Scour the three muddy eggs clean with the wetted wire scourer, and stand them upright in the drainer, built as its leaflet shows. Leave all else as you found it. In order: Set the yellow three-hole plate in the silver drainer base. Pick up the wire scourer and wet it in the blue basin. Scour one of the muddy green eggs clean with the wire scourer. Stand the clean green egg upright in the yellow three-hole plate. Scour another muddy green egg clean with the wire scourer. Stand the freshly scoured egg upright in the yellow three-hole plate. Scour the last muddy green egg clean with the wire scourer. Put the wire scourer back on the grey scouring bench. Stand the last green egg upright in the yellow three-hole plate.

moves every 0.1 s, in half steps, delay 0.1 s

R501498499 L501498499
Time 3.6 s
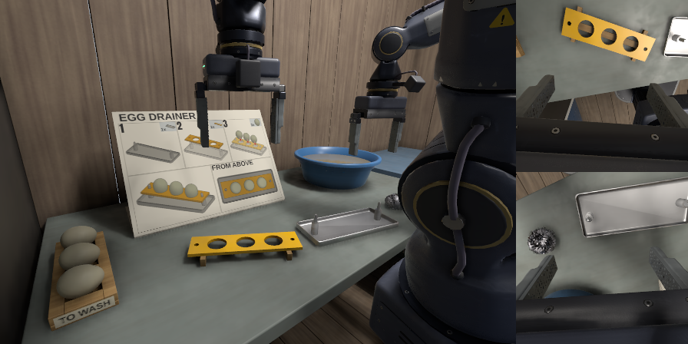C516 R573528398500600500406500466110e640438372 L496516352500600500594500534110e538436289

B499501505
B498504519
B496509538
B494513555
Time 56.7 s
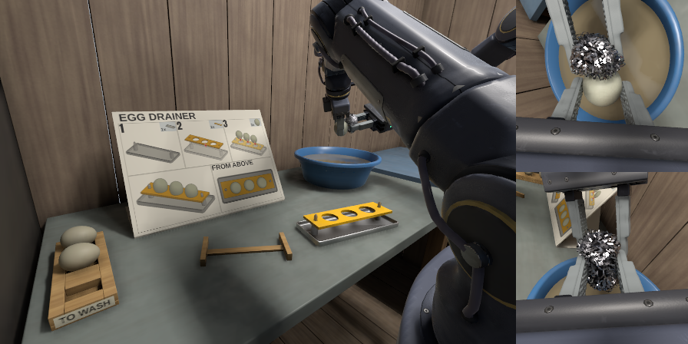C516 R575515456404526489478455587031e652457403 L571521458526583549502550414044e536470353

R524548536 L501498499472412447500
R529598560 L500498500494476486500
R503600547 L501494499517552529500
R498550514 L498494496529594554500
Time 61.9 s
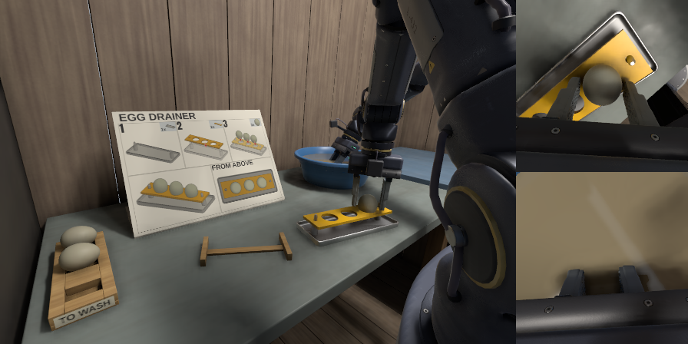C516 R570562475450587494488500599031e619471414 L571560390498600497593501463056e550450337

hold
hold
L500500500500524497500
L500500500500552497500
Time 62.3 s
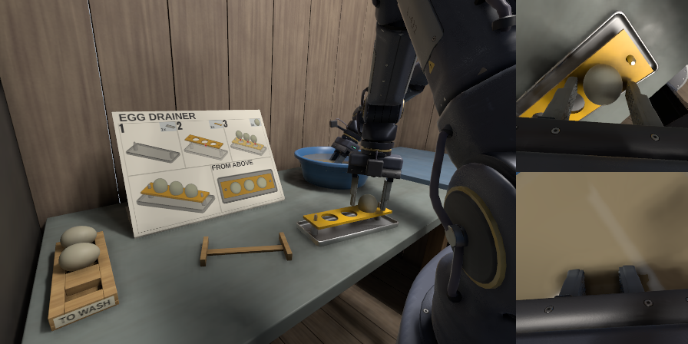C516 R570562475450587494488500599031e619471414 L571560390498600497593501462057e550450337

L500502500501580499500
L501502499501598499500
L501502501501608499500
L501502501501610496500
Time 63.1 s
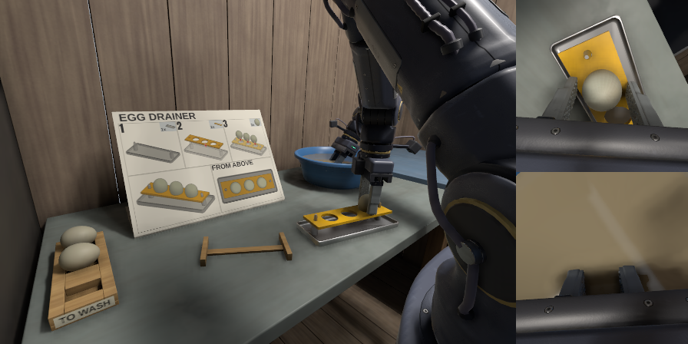C516 R570562475450587494488500599031e619471414 L571561392500600500484500401057e536455340

L501500499501536499500
L500500497500512500495
hold
L499498499500498500495
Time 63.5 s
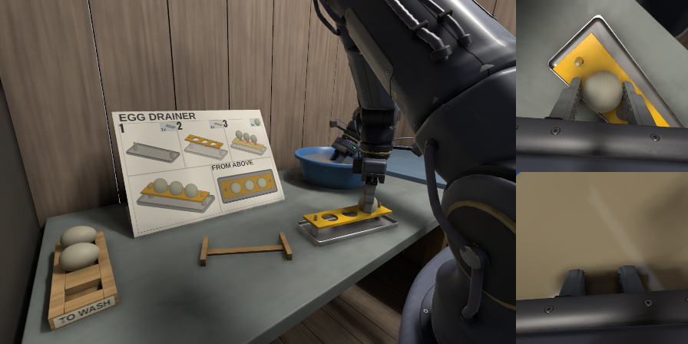C516 R570562475450587494488500599031e619470414 L571562392500600500462500407047e533457341

hold
L500498497500500500495
hold
L500498497500500500495
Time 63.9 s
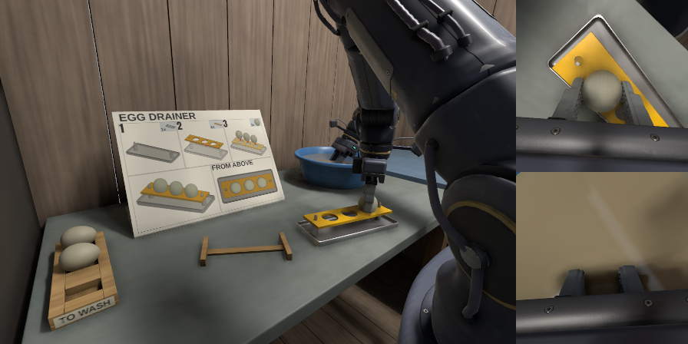C516 R570562475450587494488500599031e619471414 L571562392500600500463500407043e533457341

hold
hold
R501486499 L500486497
R501472499 L500470500503498500500
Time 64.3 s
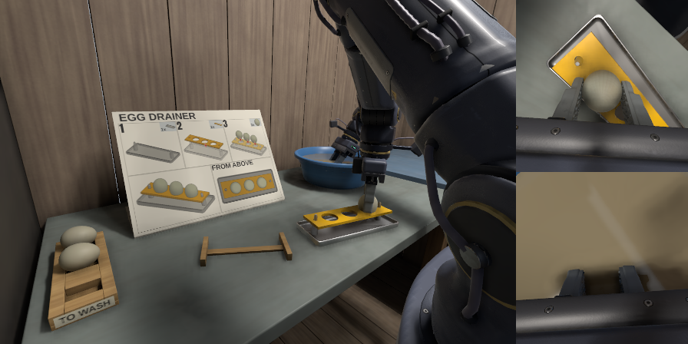C516 R570562475450587494488500599031e619471414 L571562392500600499463500407042e533457341

R504454498500498503500 L500446508506494497500
R507444495500498506500 L499428521511490494500
R511440494505496510500 L500418544518486489500
R514442491505494515500 L501412566526482483500
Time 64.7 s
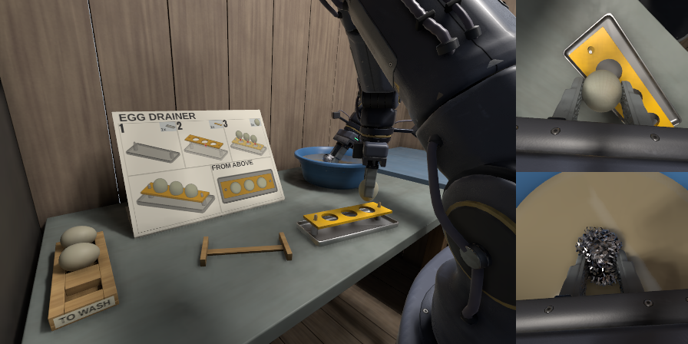C516 R571553475448585494487499599031e621467412 L571550395503600505467506406042e531453337

R517448491508492521500 L501410585533482479500
R521456489510490528500 L500410598539480476500
R522458485513488533500 L500416603539478473500
R526462483513486536500 L501424605533478473500
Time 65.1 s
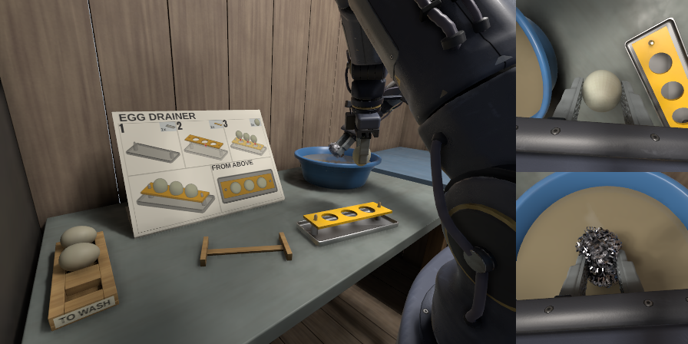C516 R575543473435576496482490598031e630462409 L572532413516594529483531407042e528450331

R525462482513486539500 L500438603526478475500
R526464483513486539500 L497454601519480477500
R528464482513486539500 L497472598512480481500
R528462482514486538500 L497486598505482486500
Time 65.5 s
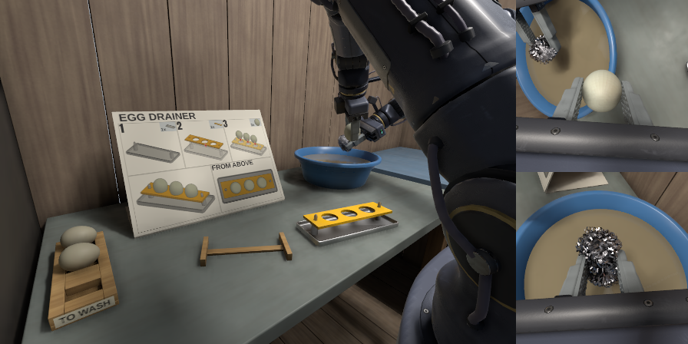C516 R580536470418557495477476594031e643461408 L571521435526585547504547412043e527454335

R527462479514486538500 L498498596501482487500
R526462481513486539500 L495506591498484490500
R516470482510488534500e523520510 L496506570498486493500
R505478486508490527500 L499504545497490494500
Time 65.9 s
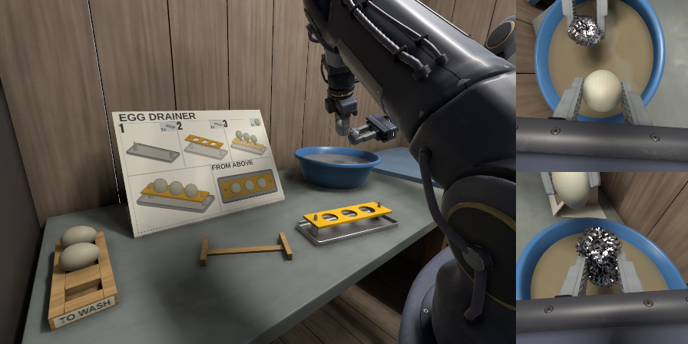C516 R586529467406534491477461589031e652463409 L571521454527583549518546413043e532465348

R494488486505494515500 L499500521498494496500
R487496491
hold
hold
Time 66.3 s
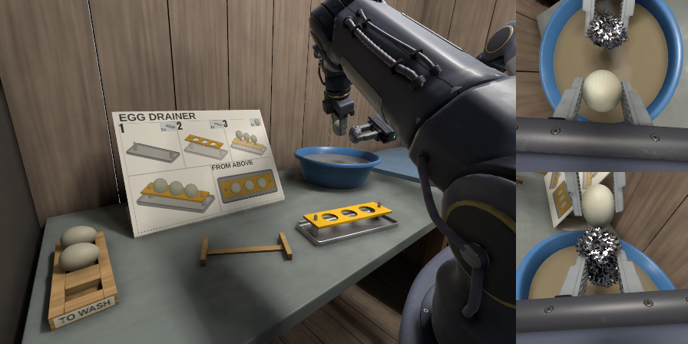C516 R584527465404526489478456587031e653465410 L571521459527583549522544413042e536470354

R500500497
hold
hold
hold
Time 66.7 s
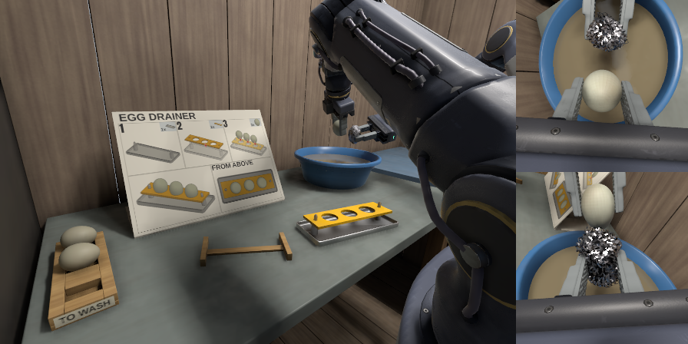C516 R584527465404526489478456587031e653465410 L571521459527583549522544413042e536470353

hold
hold
R470490486503498500500
R444480473 L498496496498492496500
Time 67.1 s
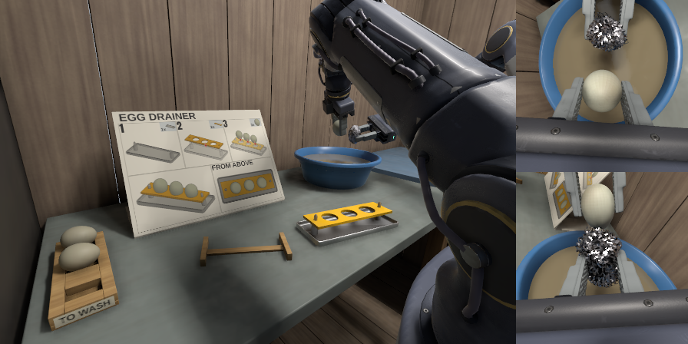C516 R584527465404526489478456587031e653465410 L571521459527583549522544413042e536470353

R449458464 L497496494489460476500
R474438460 L498496496481436461500
R474420452 L503498497495484490500
R463424449 L503498497517552532500
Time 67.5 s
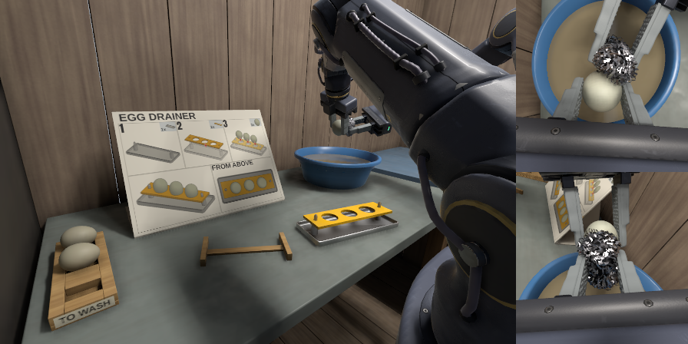C516 R576518459404526488477455586031e652459405 L570521459526583550552531421043e536469353

R485476484500500500500 L500500497529594557500
R521546527 L500498497529590554500
R524600557 L501500501509524514500
R502604551 L503496497485450469500
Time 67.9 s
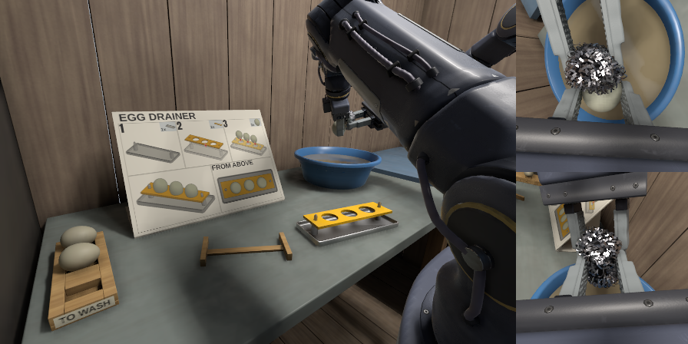C516 R575518458404526488478455587031e651456402 L570522459526583550491553416042e535471354

R498530509 L501494496471406443500
R506438464 L500494494474412446500
R488392440 L500496494494476486500
R464414445 L501498496517552532500
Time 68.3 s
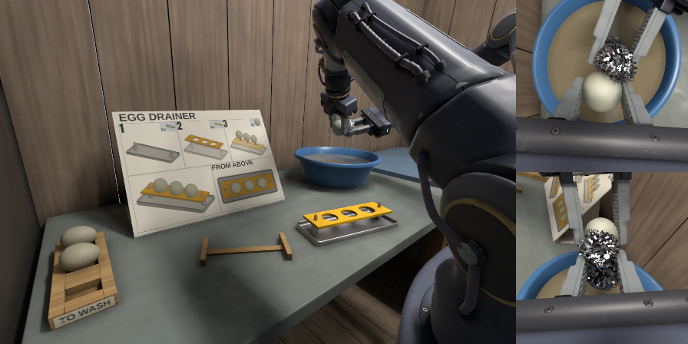C516 R576519459404526489478455587031e651460406 L570521459526583550552532421043e537469353

R487480485 L501500499528594556500
R524546530 L500500500528590553500
R526598557 L500498500508522512500
R502604551 L500496497485450469500
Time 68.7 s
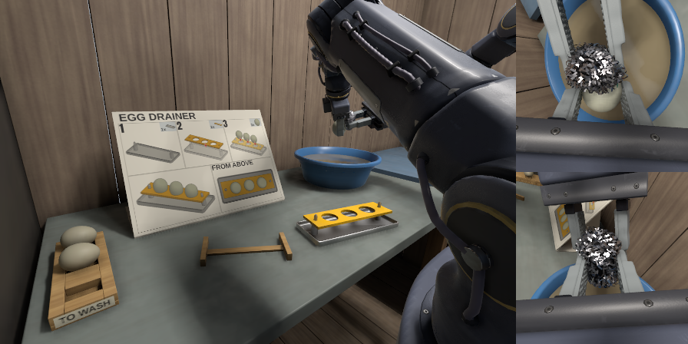C516 R575518458404526489478455587031e652456402 L570522459526583549491553416042e535471354

R496532510 L500494494472408444500
R504440466 L500496494474412446500
R488394440 L501496493494478486500
R464412442 L501498496515550531500
